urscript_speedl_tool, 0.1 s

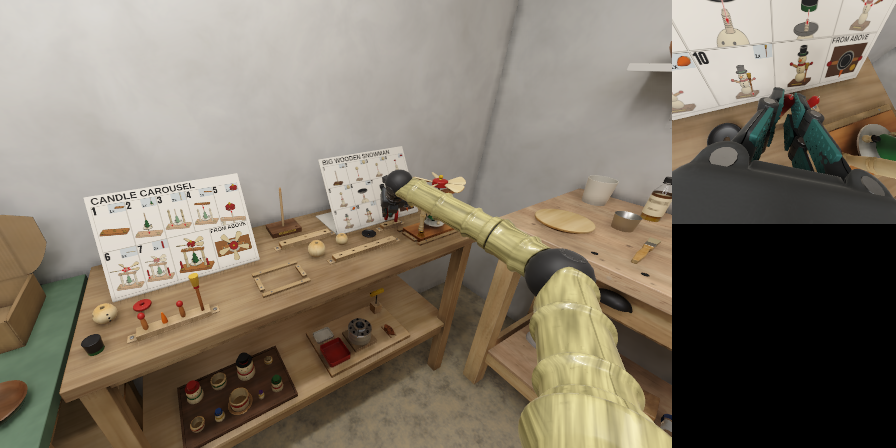R 200 504 1045, 1 73 68, 100 0 -1, 12. Base. Head -31 28. Camera 1414, 0 48 88, 100 0 0

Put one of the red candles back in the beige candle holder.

speedl(in_tool([-0.022, 0.018, -0.028, 0.04, -0.02, -0.02]), a=5)
rq_move(255)
set_base([0.000, 0.000, 0.00])
set_head([0.00, 0.00])
